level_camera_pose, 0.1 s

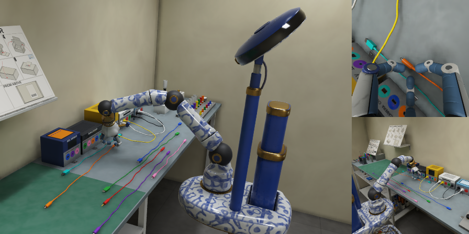R -270 747 1645, 9 90 42, -22 43 -88, 24, tips 0 -20 133, 17 10 133, -17 10 133. Base. Camera 1573, 3 33 94, 100 -8 0
R432687661509590542478543412024t500500500i500500500m500500500 B500500500

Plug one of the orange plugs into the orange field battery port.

R433687661510590542478543412023i499499500
